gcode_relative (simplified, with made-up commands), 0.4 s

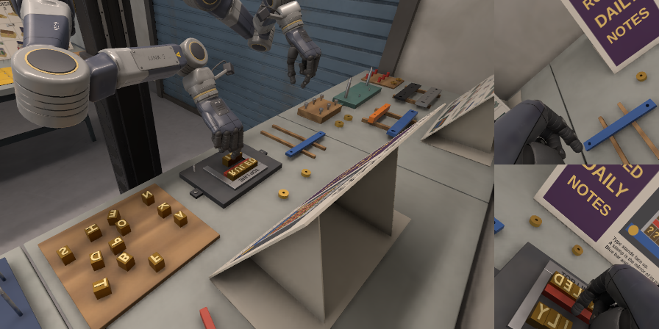R 409 -4 908, 0 1 -100, 100 -3 0, 14, tips 15 27 124, 15 67 125, 7 44 68, -10 40 59, -21 39 54. L 414 282 1022, -3 1 -100, -100 2 3, 10, tips 15 -29 124, 15 -65 125, 6 -43 74, -10 -40 66, -21 -39 60. Base. Camera 826 -433 1305, -51 63 -59, 75 66 5

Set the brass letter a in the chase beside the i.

T1 G91 G1 X16.5 Y-48.7 Z15.5 A-0.1 B0.0 C-2.8 S14.6
T1 M100 (index) 0.0 1.2 0.0
T1 M100 (middle) 0.3 -0.3 1.3
T1 M100 (ring) 0.1 -0.5 2.9
T1 M100 (little) -0.4 -0.2 1.2
